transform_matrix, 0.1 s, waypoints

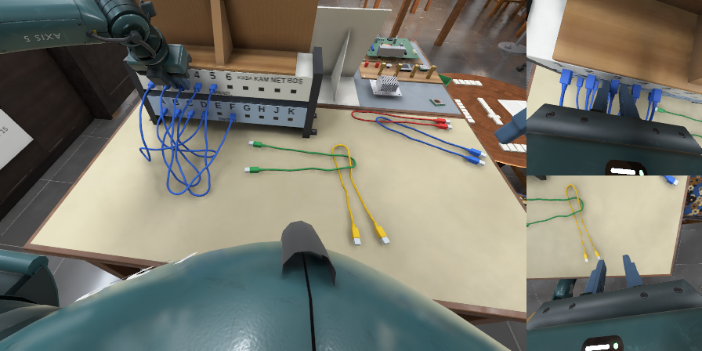R 379 -299 262, 17 3 -98, 18 -98 0, 31. L 595 287 160, 54 1 -84, 1 -100 0, 19. Base. Head 8 52. Camera 104 10 464, 61 9 -79, 14 -99 0
right matrix: 0.969 0.180 0.171 0.379 0.178 -0.984 0.030 -0.299 0.174 0.002 -0.985 0.262; gripper: 0.031
left matrix: 0.839 0.012 0.543 0.595 0.010 -1.000 0.008 0.287 0.543 -0.001 -0.839 0.160; gripper: 0.019
base: 0.000 0.000 0.000
head: 0.140 0.908

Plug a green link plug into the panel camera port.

right matrix: 0.968 0.178 0.175 0.379 0.175 -0.984 0.034 -0.299 0.178 -0.003 -0.984 0.261
left matrix: 0.839 0.013 0.545 0.594 0.014 -1.000 0.002 0.287 0.545 0.006 -0.839 0.162; gripper: 0.023
head: 0.137 0.903
